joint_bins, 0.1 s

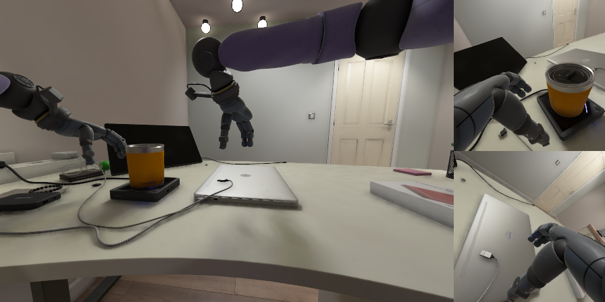R joints 125 24 -104 86 76 -107 118, 647 -204 876, -4 -3 -100, 45 -89 0, 83, tips 17 -11 104, 26 92 106, 7 92 106. L joints 101 13 -62 32 100 -66 -14, 771 116 843, -21 -41 -89, -84 54 -5, 77, tips 16 6 106, 26 -87 107, 7 -87 107. Torso joints 139. Camera 280 -34 904, 92 -36 -12, -36 -93 0

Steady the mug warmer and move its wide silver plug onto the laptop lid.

131 129 126 131 131 128 130 255 128 128 128 128 128 128 128 128 128 128 129 128 129 128 128 128 238 128 128 128 128 128 128 128 128 128 128
